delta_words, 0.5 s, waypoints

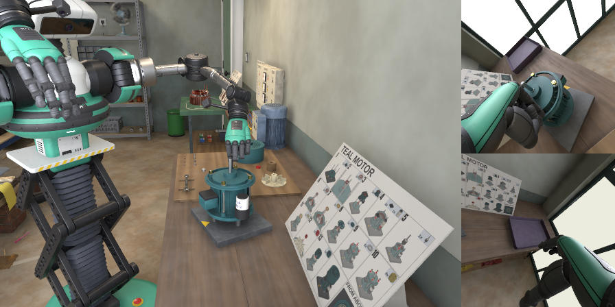R -313 114 551, 0 100 0, 80 0 -60, 96, tips 15 -12 123, 21 106 124, 4 106 125, -13 107 122, -28 104 102. L 5 366 896, -1 100 0, 5 0 100, 0, tips 21 -44 80, 17 -47 124, 6 -44 74, -10 -40 66, -22 -38 59. Base. Camera 539, 0 35 94, 100 0 0

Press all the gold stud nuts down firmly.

R right 0 tipaway 0 L right 6 down 2 near 6t500500500i500500500m500500501r500500500l499500501 B500500500
